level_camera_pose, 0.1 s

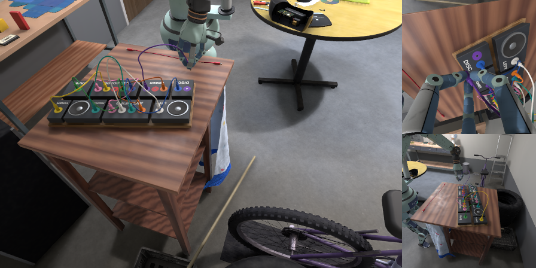R -65 488 718, -23 97 -11, -81 -26 -53, 7, tips 0 -12 144, 9 5 145, -10 5 145. Base. Camera 1478, -4 77 63, 100 5 0
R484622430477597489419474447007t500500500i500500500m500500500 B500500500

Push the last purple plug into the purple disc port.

R481626422466592483417461459000t500509496i483492490m518493489
